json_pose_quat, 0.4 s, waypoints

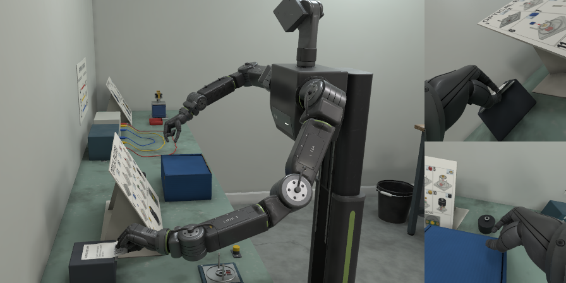R 475 -335 183, 11 52 -85, 98 -21 0, 9, tips 13 23 105, 13 54 105, 6 37 62, -8 34 55, -18 33 49. L 667 345 80, 68 -28 -68, -63 26 -73, 0, tips 12 -34 103, 13 -48 106, 5 -37 54, -8 -34 49, -18 -34 44. Base. Camera 631 1400 655, -18 -95 -26, -98 18 2
{"right": {"position": [0.475, -0.335, 0.183], "rotation": [0.175, -0.746, -0.606, -0.213], "gripper": 0.009, "thumb": [0.013, 0.023, 0.105], "index": [0.013, 0.054, 0.105], "middle": [0.006, 0.037, 0.062], "ring": [-0.008, 0.034, 0.055], "little": [-0.018, 0.033, 0.049]}, "left": {"position": [0.667, 0.345, 0.080], "rotation": [0.222, -0.507, 0.763, -0.334], "gripper": 0.000, "thumb": [0.012, -0.034, 0.103], "index": [0.013, -0.048, 0.106], "middle": [0.005, -0.037, 0.054], "ring": [-0.008, -0.034, 0.049], "little": [-0.018, -0.034, 0.044]}, "base": [0.000, 0.000, 0.000]}

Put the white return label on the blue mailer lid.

{"right": {"position": [0.472, -0.335, 0.184], "rotation": [0.174, -0.746, -0.606, -0.214], "gripper": 0.010, "thumb": [0.012, 0.024, 0.105], "index": [0.013, 0.055, 0.105], "ring": [-0.008, 0.034, 0.054]}, "left": {"position": [0.618, 0.346, 0.106], "rotation": [0.221, -0.507, 0.765, -0.332], "thumb": [0.013, -0.038, 0.102], "index": [0.015, -0.035, 0.102], "middle": [0.005, -0.038, 0.053], "ring": [-0.009, -0.036, 0.047], "little": [-0.018, -0.035, 0.043]}, "base": [0.000, 0.000, 0.001]}
